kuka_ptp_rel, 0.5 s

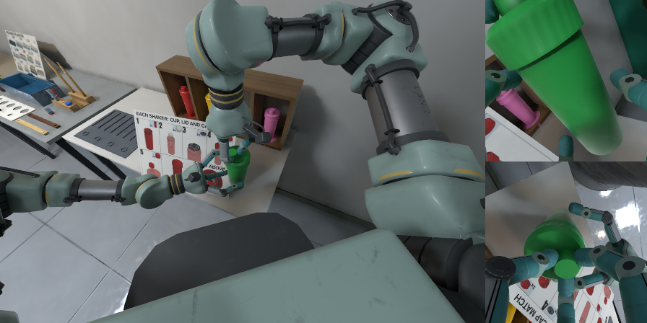R joints 107 24 -84 122 147 -115 47, 367 -64 1126, 3 -2 -100, 0 100 -2, 20, tips 0 -18 146, 16 9 145, -16 9 145. L joints 81 37 -120 121 -89 -26 -104, 386 -65 1021, 10 -99 -7, -100 -10 -1, 100, tips 0 58 147, 50 -29 146, -50 -29 146. Torso joints 411. Base. Head -15 52. Camera 99 -19 1438, 59 -16 -79, -26 -97 0

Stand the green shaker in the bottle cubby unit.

R: PTP_REL {A1 -0.03, A2 -0.02, A3 -0.02, A4 0.03, A5 -0.06, A6 0.03, A7 0.03}
R: GRIP(4.7)
L: PTP_REL {A1 -1.47, A2 -3.56, A3 2.02, A4 -1.80, A5 5.91, A6 0.82, A7 -5.65}
L: GRIP(99.5)
